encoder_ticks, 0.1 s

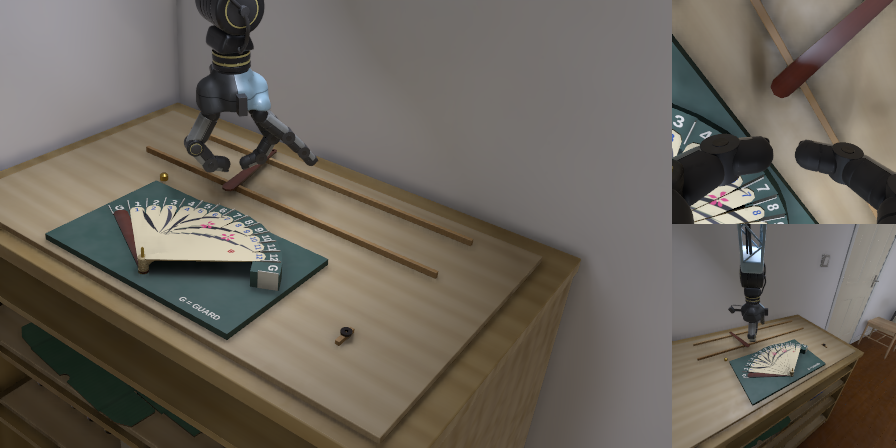R joints -18 52 -23 96 28 36 11, 768 16 862, 2 -3 -100, 86 -51 3, 15, tips 0 -20 157, 30 123 159, 0 19 160, -30 125 157. Torso joints 559. Camera -65 -796 1472, 69 49 -52, 61 -79 7
1843,2634,1789,3145,2364,2461,2179,15,0,-20,157,30,123,159,0,19,160,-30,125,157,559

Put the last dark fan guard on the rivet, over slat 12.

1802,2694,1734,3039,2404,2533,2374,15,0,-20,157,30,125,156,0,19,160,-30,125,157,559
